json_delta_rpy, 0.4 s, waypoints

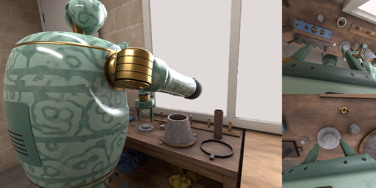R 431 -43 60, -1 0 -100, 18 -98 0, 68. L 501 125 283, 0 0 -100, 0 -100 0, 110. Base. Camera -249 -481 371, 81 55 -19, 55 -83 -7

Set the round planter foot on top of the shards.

{"right": {"position": {"x": -0.9, "y": -0.5, "z": -35.7}, "rotation": {"roll": 0.0, "pitch": -0.5, "yaw": 0.1}}, "left": {"position": {"x": -0.1, "y": 0.0, "z": 0.1}}, "base": {"forward": 0.1, "left": -0.1, "turn_left": 0.0}}
